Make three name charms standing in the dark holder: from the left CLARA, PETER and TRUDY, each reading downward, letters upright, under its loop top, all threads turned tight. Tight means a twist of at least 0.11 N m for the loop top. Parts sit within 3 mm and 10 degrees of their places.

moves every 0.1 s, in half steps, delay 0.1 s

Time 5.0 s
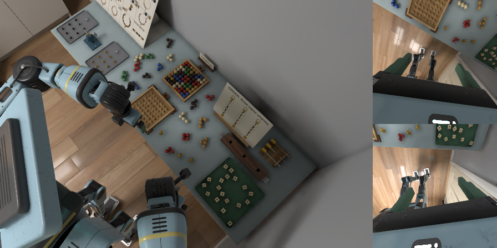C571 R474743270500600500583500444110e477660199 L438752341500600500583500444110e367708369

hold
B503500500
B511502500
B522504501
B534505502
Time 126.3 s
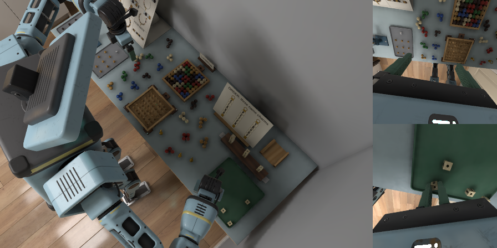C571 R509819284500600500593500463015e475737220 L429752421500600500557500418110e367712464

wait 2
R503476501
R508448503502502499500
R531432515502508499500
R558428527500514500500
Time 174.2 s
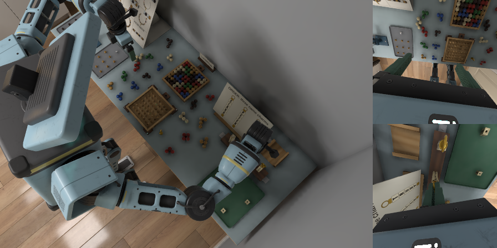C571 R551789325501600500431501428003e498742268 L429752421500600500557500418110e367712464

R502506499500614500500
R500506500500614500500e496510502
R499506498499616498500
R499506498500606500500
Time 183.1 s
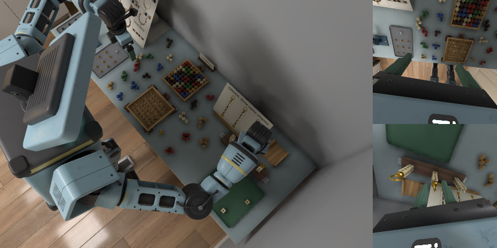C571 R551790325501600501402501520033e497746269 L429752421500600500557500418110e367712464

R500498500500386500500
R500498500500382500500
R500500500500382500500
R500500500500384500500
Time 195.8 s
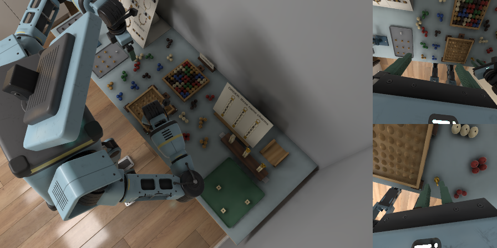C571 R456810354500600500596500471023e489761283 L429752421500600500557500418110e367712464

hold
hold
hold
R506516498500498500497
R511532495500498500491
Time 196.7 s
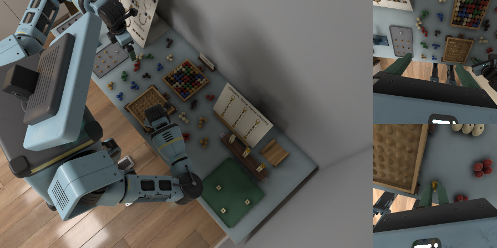C571 R458818353500600500596500471014e488764281 L429752421500600500557500418110e367712464

hold
R500500500500500500485
hold
hold
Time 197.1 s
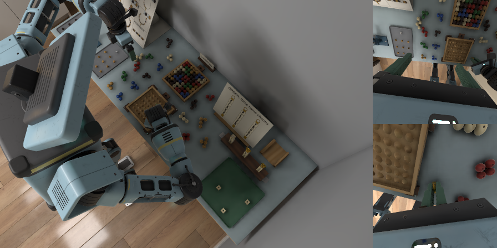C571 R458818353500600500596500471003e488764281 L429752421500600500557500418110e367712464

hold
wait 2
R500472500500498500500
R508444499500494500500
R540428496500472500500
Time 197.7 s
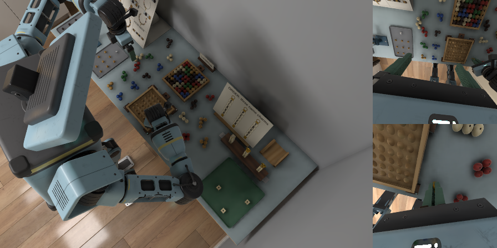C571 R460810353500600500597500477003e490761281 L429752421500600500557500418110e367712464

R572428490500448500500e541428478
R595440487501432502500e540418467
R606456487501426502500e532430462
R607464486500422500500e521444463
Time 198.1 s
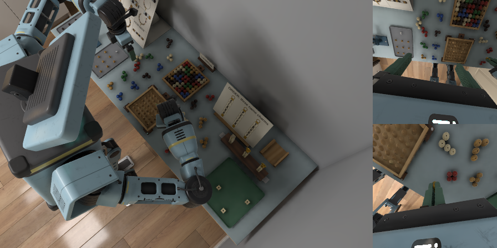C571 R478799350499600500598501521003e498745275 L429752421500600500557500418110e367712464

R607464484501422497500e514452468
R607464484502422499500e511456471
R604468483500422500500e508464479
R603466486502424499500e507466486
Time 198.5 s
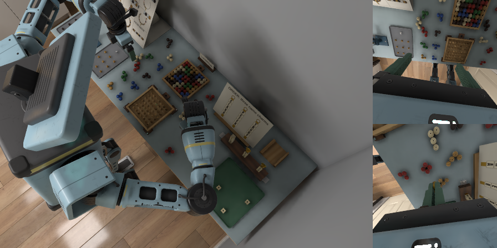C571 R501791346500600500569500573003e500736268 L429752421500600500557500418110e367712464

R601466487501424497500
R603466486501424497500
R603466486502424499500
R600470485500426500500
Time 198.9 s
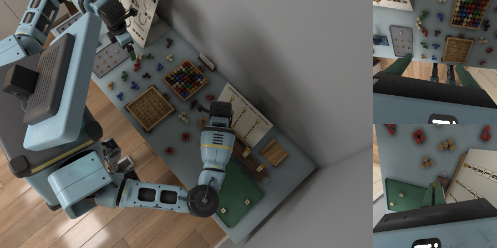C571 R524784343500600500518500598003e501730268 L429752421500600500557500418110e367712464

R578482488499442498500
R551494493501460497500
R524502496501478497500
R508500499
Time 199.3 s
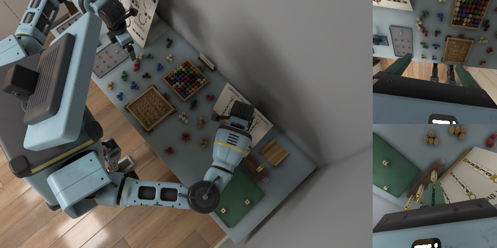C571 R537781341501600501486500599003e502728271 L429752421500600500557500418110e367712464

hold
hold
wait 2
R497516499
R497532499
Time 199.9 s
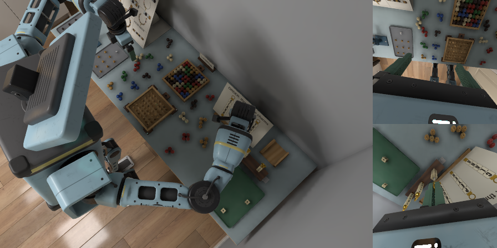C571 R537781341501600501485500599003e502728270 L429752421500600500557500418110e367712464

R499534498
R501528497
R499522498
R500516500498506501500
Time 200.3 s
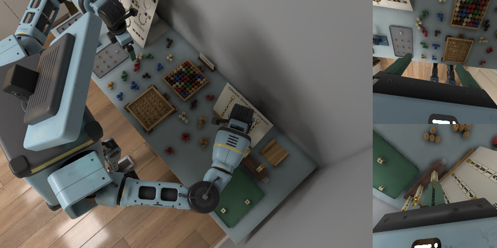C571 R537789340501600500485500599003e501731270 L429752421500600500557500418110e367712464

R500506500498544501500e500498504
R500502500500586500500
R500502500500604500500
R498502501501608502500
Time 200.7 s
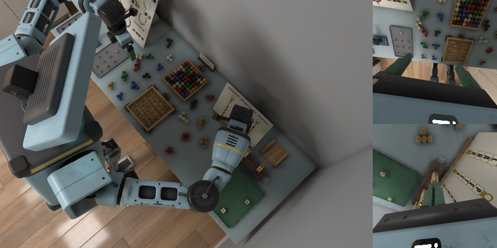C571 R537790341501600500538500592003e501732271 L429752421500600500557500418110e367712464

R498502501501610502500e500504500
R498502501500608500500
R498502501500608500500
R500502500501608502500
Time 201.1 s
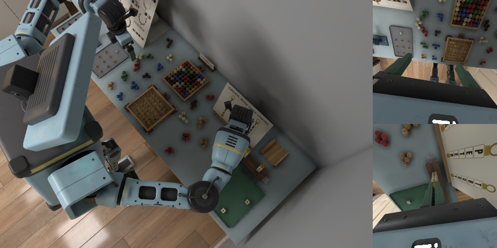C571 R536790341501600500590499543003e501733271 L429752421500600500557500418110e367712464

R501502502501608502500e499504503
R501502502501608502500
R500502500500608500500
R500502500500608500500
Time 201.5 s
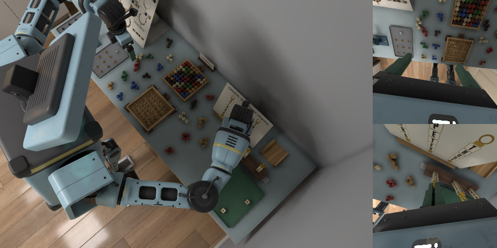C571 R537790341500600500593499463003e501735272 L429752421500600500557500418110e367712464

R500502500500608500500e497506499
R500502500500608500500
R500502500500608500500
R500502500500608500500
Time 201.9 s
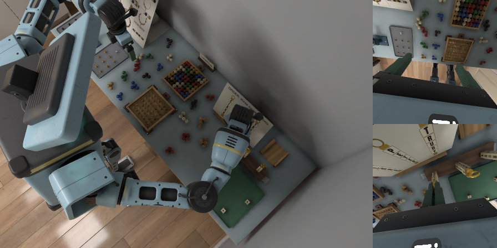C571 R537790341500600500535500406003e500737272 L429752421500600500557500418110e367712464

R500502500500608500500e499506498
R500502500500608500500
R499502498500610500500
R499502498500608500500
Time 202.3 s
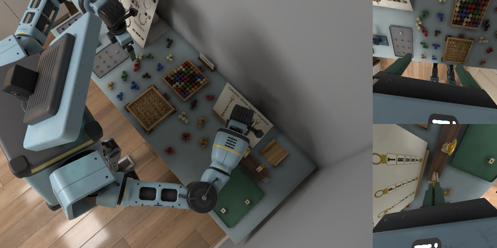C571 R537790341500600500454500411003e500739272 L429752421500600500557500418110e367712464

R500502500500608500500e496506502
R500502500498608501500
R499504498498608501500
R499504498500600500500
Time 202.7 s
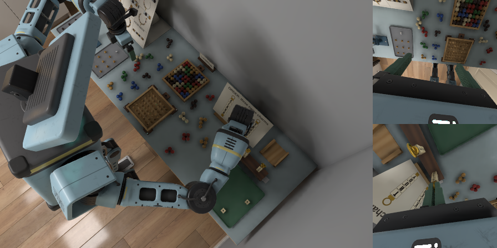C571 R537790341500600500404500473003e499740272 L429752421500600500557500418110e367712464

R499502498500562500500
R499502498498522501500
hold
hold
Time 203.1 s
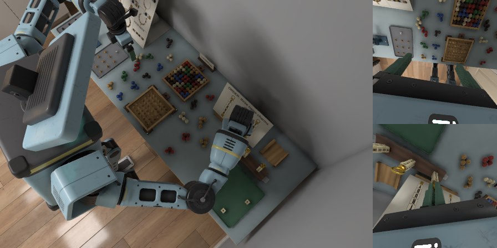C571 R537790341501600501401500512003e499742272 L429752421500600500557500418110e367712464

R499504498498498501529
hold
hold
R500502500
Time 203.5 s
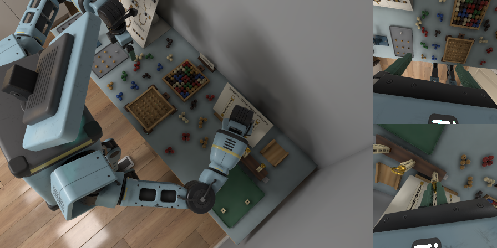C571 R537790340500600500401500512032e499742272 L429752421500600500557500418110e367712464

hold
hold
R500502500500490500500
R500500500500450500500e505488496
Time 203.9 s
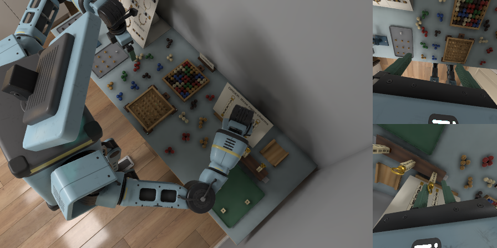C571 R537790340500600500401500511032e499742273 L429752421500600500557500418110e367712464

R503500501500406500500
R503500501503386501500
R501498502503382501500
R500498500500384500500
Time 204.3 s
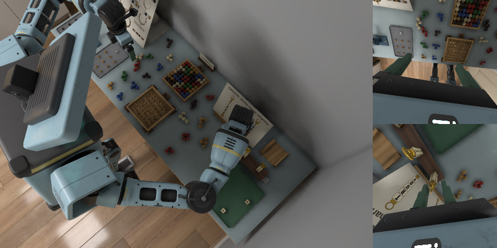C571 R537790340500600500417500445032e499739272 L429752421500600500557500418110e367712464

R500498500500382500500e504484498
R501500502500384500500
R501500502500384500500
R498502501501382502500
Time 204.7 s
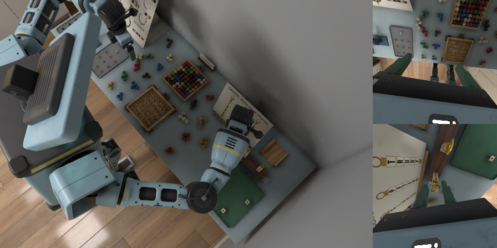C571 R537790341501600500503500400032e500737272 L429752421500600500557500418110e367712464

R498498501501384502500e504488498
R500498500500384500500
R500500500502384499500
R498500501500384500500
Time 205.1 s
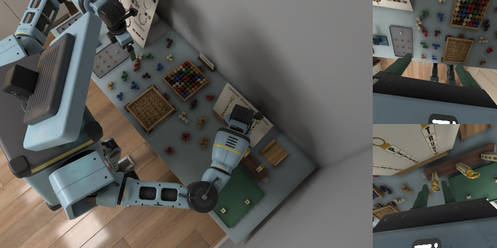C571 R537790341500600500573500431032e501735271 L429752421500600500557500418110e367712464

R500500500500384500500e502488499
R500500500500384500500
R499500498500384500500
R497502499500382500500
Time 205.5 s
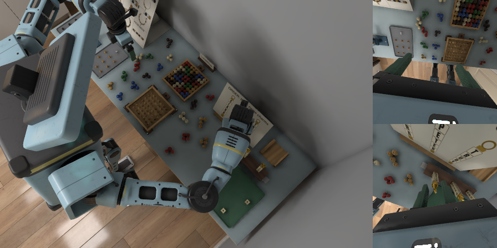C571 R537790341501600500599500513032e501733271 L429752421500600500557500418110e367712464

R500500500500384500500
R502500499500384500500e502488499
R500500500500384500500
R502498499502386499500
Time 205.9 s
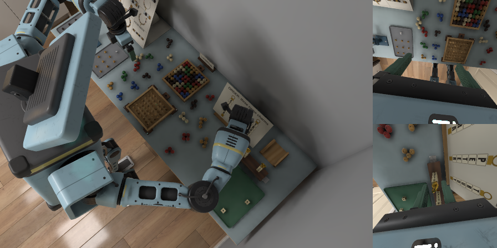C571 R537790341501600500542500591032e501732271 L429752421500600500557500418110e367712464

R499500498501388502500
R499500498500388500500
R500500500500390500500e502490499
R502500499500390500500
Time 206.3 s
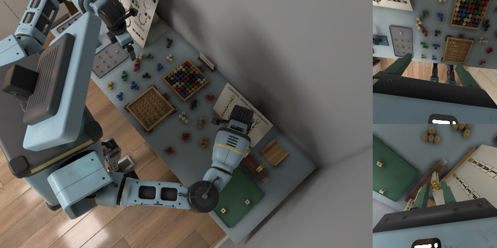C571 R536790340500600500469500595032e501731271 L429752421500600500557500418110e367712464

R503500501502390499500
R500500500500424500500
R500500500500468500467
hold
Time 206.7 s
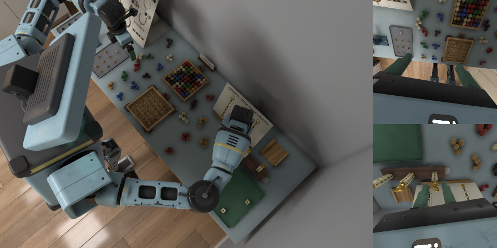C571 R537790340501600500417501556030e501730271 L429752421500600500557500418110e367712464

hold
hold
R500500500500502500500
R500500500500534500500
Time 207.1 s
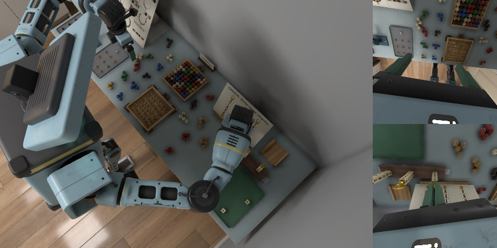C571 R537790340501600500417500556003e501730271 L429752421500600500557500418110e367712464

R500500500500580500500e500498500
R498502501500604500500
R498502501500608500500
R498502501500610500500
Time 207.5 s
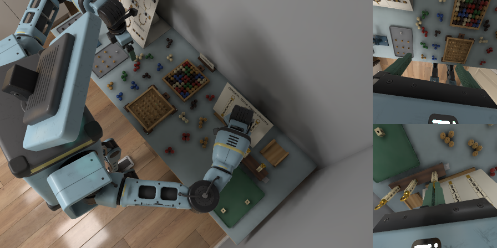C571 R537790340501600500463500593003e501731271 L429752421500600500557500418110e367712464

R500502500500612500500e501502502
R500502500499612503500
R500502500501614502500
R498502501500616500500
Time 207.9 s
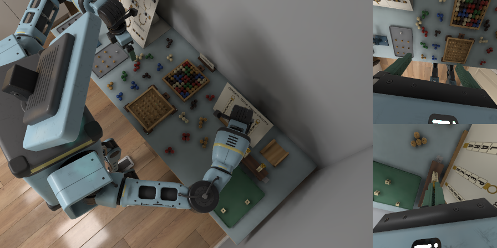C571 R537790340501600500546500589003e501732271 L429752421500600500557500418110e367712464

R498502501500616500500
R499502503501616502500e499504503
R501502502501616502500
R501502502501616502500
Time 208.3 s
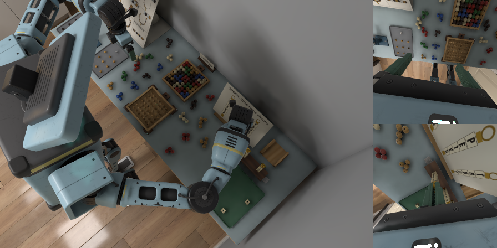C571 R537790341501600500598499519003e501733271 L429752421500600500557500418110e367712464

R500502500500616500500
R500502500500616500500e500504500
R500502500500618500500
R500502500500618500500
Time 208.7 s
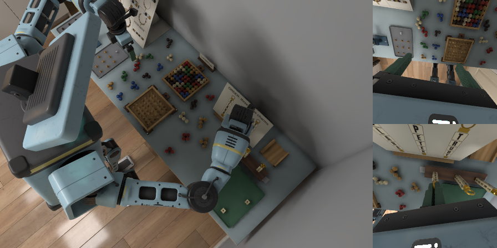C571 R537790341501600500577499436003e501735272 L429752421500600500557500418110e367712464

R500502500500616500500
R500502500500616500500
R500502500500616500500e498506501
R500502500500618500500
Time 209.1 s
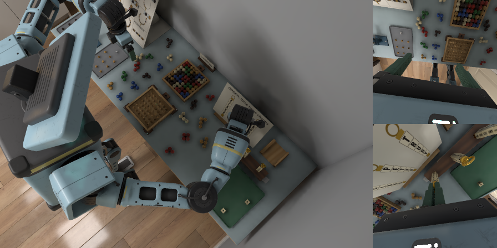C571 R537790341501600500498500400003e500737272 L429752421500600500557500418110e367712464

R500502500500616500500
R499502498500616500500
R499502498500616500500e499506498
R499502498500616500500
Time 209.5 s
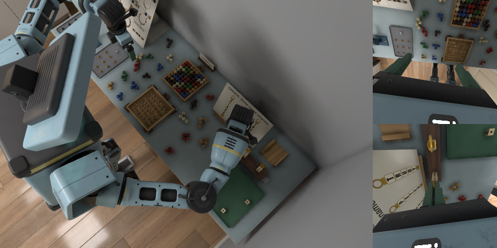C571 R537790341501600500414501448003e499739272 L429752421500600500557500418110e367712464

R499502498500616500500
R499502498500594500500
R500502500498548501500
R500502500498514501500
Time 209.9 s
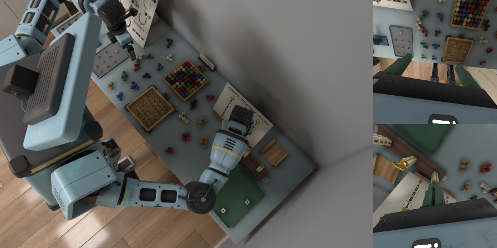C571 R537790341501600500401501511003e499741272 L429752421500600500557500418110e367712464

hold
hold
R501502497500500500529
hold
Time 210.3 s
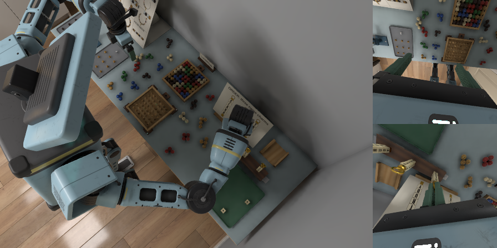C571 R537790340501600500401501512014e499741272 L429752421500600500557500418110e367712464

hold
hold
hold
hold
R500500500500476500500
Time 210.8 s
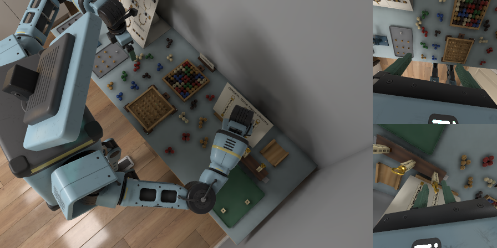C571 R537790340501600500401501512032e499741272 L429752421500600500557500418110e367712464

R501500502500430500500e504488498
R501500502500396500500
R500500500501386502500
R500500500501384502500
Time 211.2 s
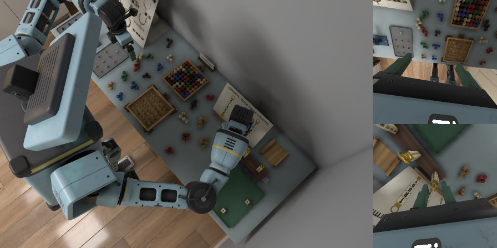C571 R537790341501600500410501456032e500739272 L429752421500600500557500418110e367712464

R500500500500382500500e504486498
R499500503500384500500
R499498503500384500500
R498500501500384500500
